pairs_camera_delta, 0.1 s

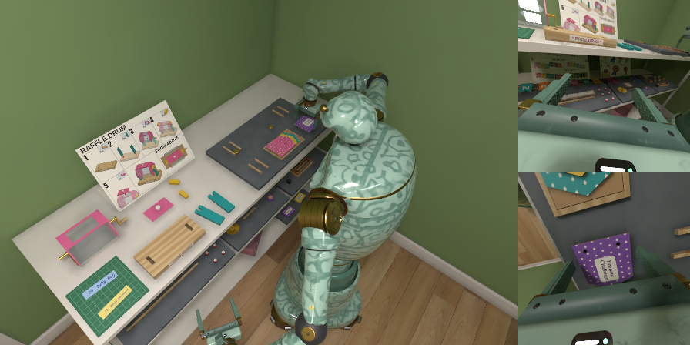R 244 -264 1673, -5 66 75, -77 -51 40, 110. L -151 472 1116, -36 -67 65, 93 -22 29, 110. Base. Camera 1132, 4 -66 -75

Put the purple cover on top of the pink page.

R: position x=-1 y=+7 z=+8 rotation rx=+0.0 ry=-0.1 rz=+0.0 | L: position x=+0 y=+0 z=+0
